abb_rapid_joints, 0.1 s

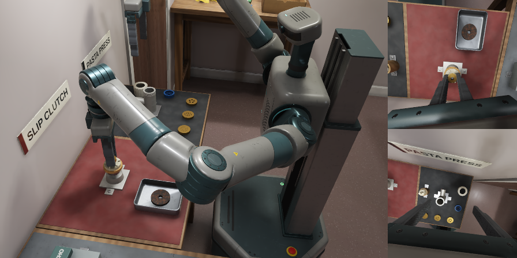R joints 140 5 -121 58 143 -100 44, 613 -38 252, 0 0 -100, 0 -100 0, 128. L joints 118 51 -95 87 107 -107 -132, 610 383 93, 0 0 -100, -18 98 0, 25. Torso joints 447. Base. Camera 330 1034 770, 5 -77 -64, -99 -10 4
T_ROB_R: MoveAbsJ [140.2,5.3,-121.0,58.4,143.5,-99.8,43.6], vmax, fine, tool0;
T_ROB_R: g_MoveTo 128.0;
T_ROB_L: MoveAbsJ [117.9,50.7,-95.4,86.5,106.7,-107.0,-132.3], vmax, fine, tool0;
T_ROB_L: g_MoveTo 25.3;
Set_torso [447.2];
Set_base [0.0,0.0,0.0];

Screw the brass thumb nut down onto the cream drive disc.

T_ROB_L: MoveAbsJ [116.7,50.8,-93.6,86.4,106.0,-107.8,-147.4], vmax, fine, tool0;
T_ROB_L: g_MoveTo 0.3;
Set_base [0.1,0.1,0.0];
